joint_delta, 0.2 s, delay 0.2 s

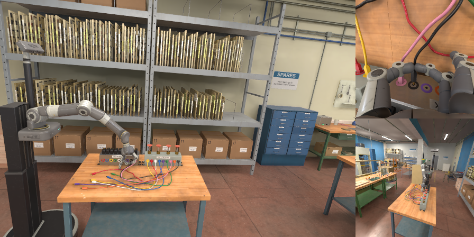R joints 15 72 29 72 135 -42 51, 783 6 51, 24 -8 -97, -97 3 -24, 0, tips 0 -13 159, 30 95 176, 0 9 161, -30 102 174. Torso joints 979. Base. Camera 862 -1673 925, 18 95 -24, 98 -17 8

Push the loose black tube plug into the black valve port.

R494499500500501499505500t500515489i500501500m500475482r500506496 B500500500
